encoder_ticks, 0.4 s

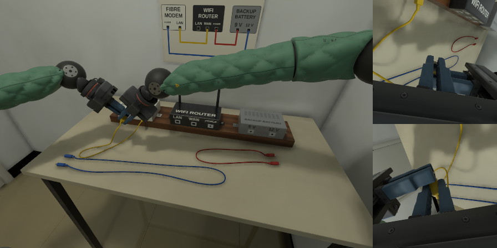R joints 106 1 -103 100 -75 30 -91, 569 422 137, -9 70 -71, 6 -71 -71, 13. L joints 113 92 -110 122 124 -60 31, 594 433 139, 22 -68 -70, 8 -70 71, 7. Torso joints 505. Camera 143 37 500, 76 27 -59, 34 -94 0
3249,2058,875,3190,1197,2387,1011,13,3331,3095,797,3434,3456,1364,2405,7,505

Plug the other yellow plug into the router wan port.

3250,2059,875,3190,1196,2387,1012,0,3333,3100,801,3431,3460,1354,2403,32,505
